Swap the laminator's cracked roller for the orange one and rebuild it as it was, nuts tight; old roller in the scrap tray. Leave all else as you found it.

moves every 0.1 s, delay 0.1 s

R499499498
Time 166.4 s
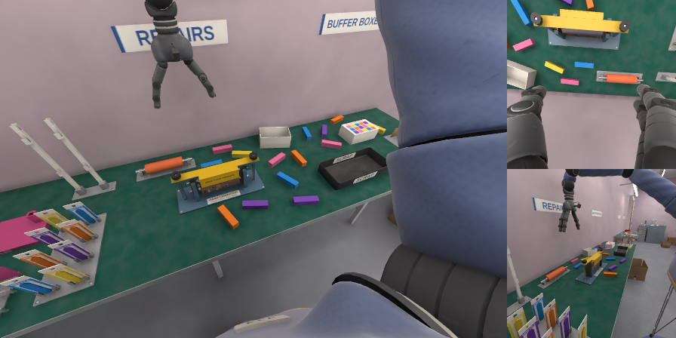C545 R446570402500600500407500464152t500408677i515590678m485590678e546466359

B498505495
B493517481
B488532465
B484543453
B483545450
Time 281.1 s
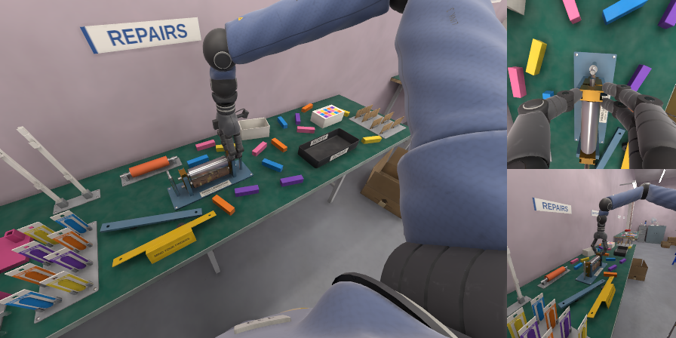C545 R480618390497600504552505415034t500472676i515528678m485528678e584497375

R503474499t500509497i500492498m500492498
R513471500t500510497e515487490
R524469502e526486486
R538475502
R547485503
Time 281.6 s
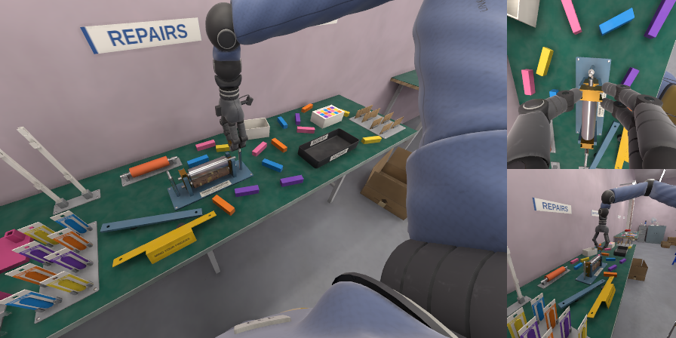C545 R487605391497600504552505415033t500472676i515527678m485528678e596491369

R548498504
R540511503e536513491
R527526502e522517498
R515539500e511522506
R506550499e503527512
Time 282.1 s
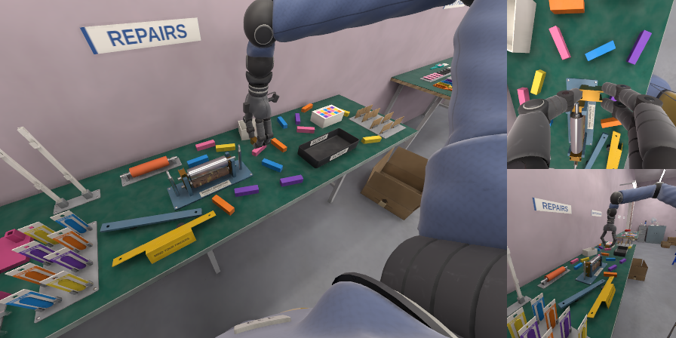C545 R507611393497600504552505415033t500472676i515527678m485528678e611498366

R502555498e497530515
R500553498e494531515
R500547498e496526512
R500536498
R500522499
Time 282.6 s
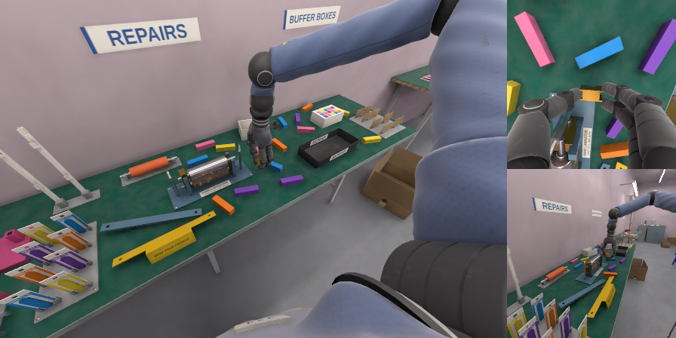C545 R509638393498600503552504415033t500472676i515527678m485528678e608511372

R500510499
hold
hold
hold
hold
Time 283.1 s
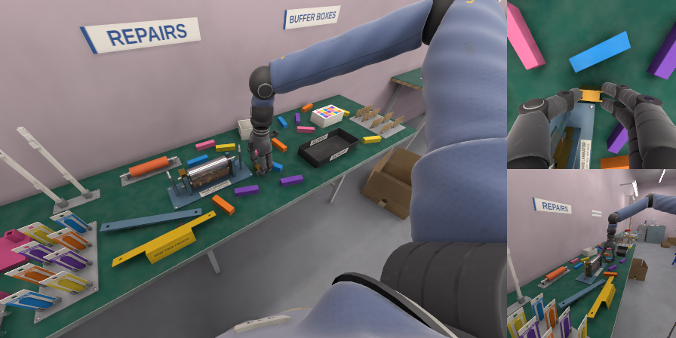C545 R509643393497600504552505415033t500472676i515527678m485528678e608513373

R499498499
R499500499
R498502499500500499500
R499502499
R499502499
R500502498
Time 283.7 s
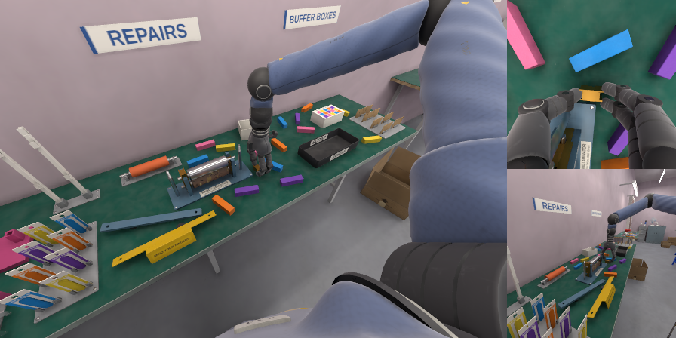C545 R508644393498600504552504415033t500472676i515527678m485528678e607514374

R499502498
R500498499
hold
hold
hold
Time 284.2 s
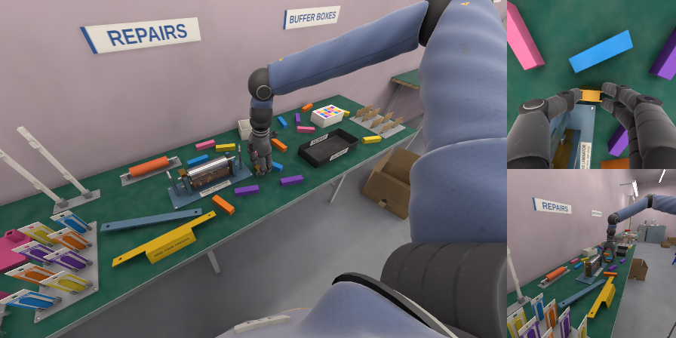C545 R508644393498600504552504415033t500472676i515527678m485527678e607514374

R499498498
hold
Rt500505499i500495499m500495499
Rt500501500i500499500m500499500
Rt500499500i500501500m500501500
